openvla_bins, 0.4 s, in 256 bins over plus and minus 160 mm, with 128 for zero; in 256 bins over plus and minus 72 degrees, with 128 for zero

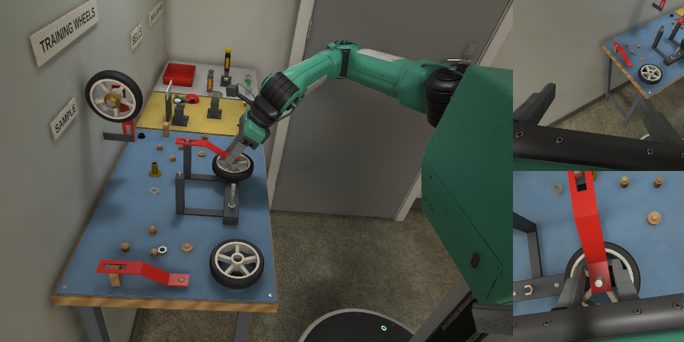R -68 -43 868, -59 66 47, -3 -59 81, 36. L 144 128 203, -79 17 59, 53 -30 79, 110. Base. Camera 1413, 13 -79 -61

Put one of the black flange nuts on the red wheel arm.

154 98 135 124 148 137 75 128 128 128 128 128 128 255 128 128 128
